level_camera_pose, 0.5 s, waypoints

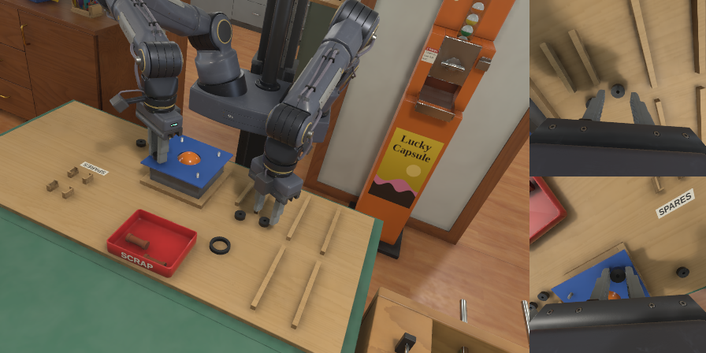R -148 539 759, 0 100 0, -69 0 72, 25. L 112 582 659, 0 100 0, 68 0 -73, 41. Base. Camera 634, 11 59 80, 98 -18 0
R463635440500600500431500572025 L528646415500600500568500427041 B500500500

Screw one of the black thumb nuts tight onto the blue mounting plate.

R463635440500600500538500592000
